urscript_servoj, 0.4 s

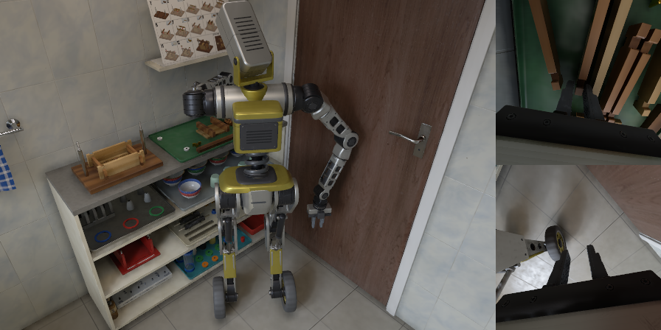R joints 16 45 -112 69 0 -23 106, 80 -331 466, 0 0 -100, 0 -100 0, 30. L joints 73 2 -71 35 65 -87 -25, 592 80 853, 0 0 -100, -83 -55 0, 18. Torso joints 412. Base. Camera -1273 161 1743, 83 -9 -55, -11 -99 0
servoj([0.2798, 0.7816, -1.9585, 1.2129, -0.0050, -0.3942, 1.8476]) # right
rq_move(185) # right
servoj([1.2791, 0.0315, -1.2314, 0.6126, 1.1384, -1.5147, -0.4423]) # left
rq_move(213) # left
set_torso([0.412])
set_base([0.000, 0.000, 0.0000])

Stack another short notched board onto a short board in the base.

servoj([1.2845, 0.0366, -1.2279, 0.6253, 1.1392, -1.5257, -0.4325]) # left
rq_move(255) # left
set_base([0.000, 0.000, 0.0001])
